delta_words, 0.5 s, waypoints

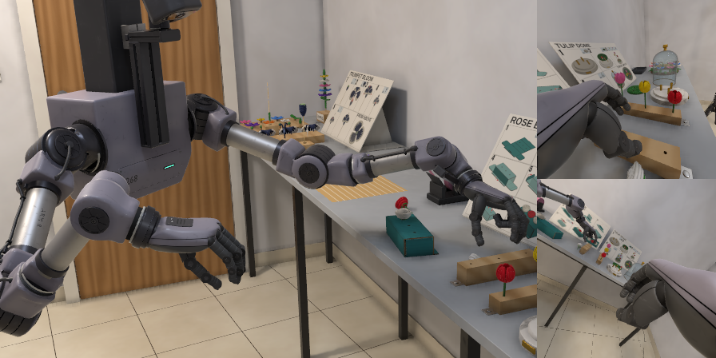R -96 429 927, 42 91 3, 90 -42 7, 19, tips 15 30 124, 22 64 125, 5 64 126, -12 64 122, -32 65 109. L 455 532 1263, -9 82 -57, -81 28 52, 57, tips 15 -11 124, 24 -83 126, 5 -83 125, -11 -40 66, -27 -38 59. Base. Camera 1419, -2 28 96, 100 6 0

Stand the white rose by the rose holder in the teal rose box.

R right 0t500500500i500501500m500499500r500500500 L left 1 down 31 away 4 close 1t500500500i500500500m500500500r500500500l500500500 B500500500
